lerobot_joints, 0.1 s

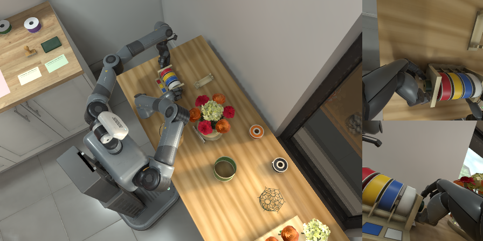R joints 112 -1 -107 90 -141 110 -34, 510 117 52, 78 -8 -62, 56 -34 75, 20, tips 17 21 124, 26 72 125, 6 44 75, -13 40 67. L joints 68 55 -59 53 113 -110 46, 561 305 50, -78 -55 -30, -32 -7 95, 21, tips 17 -20 123, 26 -70 125, 6 -44 75, -13 -40 67. Torso joints 580. Base. Camera 42 -502 1558, 22 30 -93, 73 -68 -4
{"right_j1.pos": 112.0, "right_j2.pos": -0.6, "right_j3.pos": -106.9, "right_j4.pos": 90.5, "right_j5.pos": -141.1, "right_j6.pos": 109.8, "right_j7.pos": -33.7, "right_grip.pos": 21, "right_thumb_x.pos": 17.2, "right_thumb_y.pos": 21.0, "right_thumb_z.pos": 123.9, "right_index_x.pos": 25.8, "right_index_y.pos": 72.1, "right_index_z.pos": 124.9, "right_middle_x.pos": 5.6, "right_middle_y.pos": 43.6, "right_middle_z.pos": 74.7, "right_ring_x.pos": -13.1, "right_ring_y.pos": 40.2, "right_ring_z.pos": 66.7, "left_j1.pos": 67.6, "left_j2.pos": 55.2, "left_j3.pos": -59.3, "left_j4.pos": 52.9, "left_j5.pos": 112.6, "left_j6.pos": -110.1, "left_j7.pos": 45.7, "left_grip.pos": 21, "left_thumb_x.pos": 17.2, "left_thumb_y.pos": -20.0, "left_thumb_z.pos": 123.4, "left_index_x.pos": 25.7, "left_index_y.pos": -70.4, "left_index_z.pos": 124.7, "left_middle_x.pos": 5.6, "left_middle_y.pos": -43.9, "left_middle_z.pos": 74.8, "left_ring_x.pos": -13.1, "left_ring_y.pos": -40.3, "left_ring_z.pos": 66.7, "t1.pos": 579.8, "forward.pos": 0.0, "left.pos": 0.0, "turn_left.pos": 0.0}

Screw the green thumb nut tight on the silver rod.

{"right_j1.pos": 111.9, "right_j2.pos": -0.6, "right_j3.pos": -107.1, "right_j4.pos": 90.5, "right_j5.pos": -141.1, "right_j6.pos": 109.7, "right_j7.pos": -33.6, "right_grip.pos": 12, "right_thumb_x.pos": 17.2, "right_thumb_y.pos": 25.0, "right_thumb_z.pos": 122.9, "right_index_x.pos": 25.8, "right_index_y.pos": 69.1, "right_index_z.pos": 123.9, "right_middle_x.pos": 5.6, "right_middle_y.pos": 43.4, "right_middle_z.pos": 74.4, "right_ring_x.pos": -13.2, "right_ring_y.pos": 40.2, "right_ring_z.pos": 66.9, "left_j1.pos": 67.7, "left_j2.pos": 54.9, "left_j3.pos": -59.4, "left_j4.pos": 52.5, "left_j5.pos": 112.5, "left_j6.pos": -110.3, "left_j7.pos": 45.5, "left_grip.pos": 10, "left_thumb_x.pos": 17.2, "left_thumb_y.pos": -29.1, "left_thumb_z.pos": 123.4, "left_index_x.pos": 25.7, "left_index_y.pos": -66.4, "left_index_z.pos": 124.7, "left_middle_x.pos": 5.6, "left_middle_y.pos": -43.9, "left_middle_z.pos": 74.9, "left_ring_x.pos": -13.3, "left_ring_y.pos": -40.3, "left_ring_z.pos": 66.3, "t1.pos": 579.9, "forward.pos": 0.0, "left.pos": 0.0, "turn_left.pos": 0.0}
